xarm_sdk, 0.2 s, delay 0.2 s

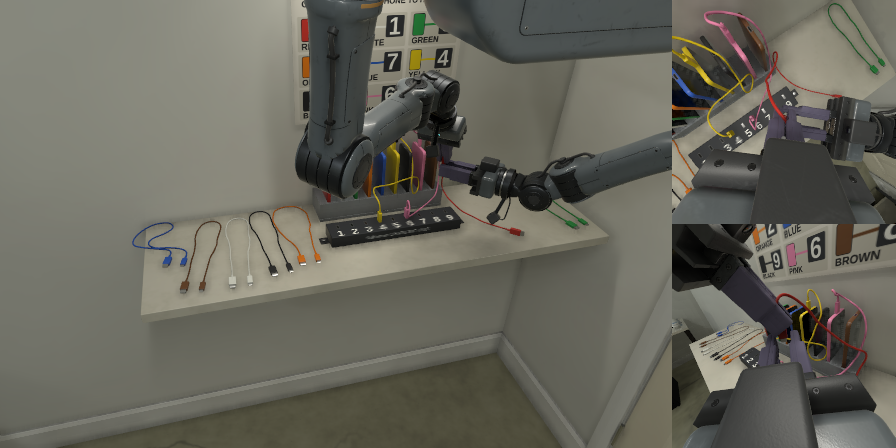R 400 -107 961, 71 70 0, 70 -71 0, 19. L 405 -99 994, 35 -36 -86, -71 -70 1, 6. Base. Camera -553 434 1514, 80 -23 -56, -27 -96 1
right.set_servo_cartesian([400.1, -107.4, 960.7, -69.1, -89.8, -66.2])
right.set_gripper_position(174)
left.set_servo_cartesian([405.0, -99.4, 994.2, 179.6, -30.3, -45.1])
left.set_gripper_position(57)
base.move(0.0, 0.0, 0.0)

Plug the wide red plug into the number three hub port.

right.set_servo_cartesian([398.7, -108.6, 960.6, -105.3, -89.8, -30.0])
right.set_gripper_position(199)
left.set_servo_cartesian([405.0, -99.4, 994.3, 179.5, -30.3, -45.0])
left.set_gripper_position(3)
